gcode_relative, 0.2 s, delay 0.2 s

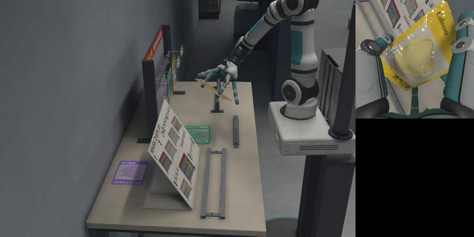R 400 -174 252, 57 45 -69, 27 -89 -36, 138, tips 0 -79 146, 110 -35 132, 44 62 146, -44 61 147, -110 -36 132. Base. Camera 473 1544 1057, 5 -88 -48, -100 -4 -5

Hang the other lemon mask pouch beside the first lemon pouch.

G91 G1 X-1.0 Y-45.3 Z-4.3 A1.5 B-4.5 C-6.4 S135.4
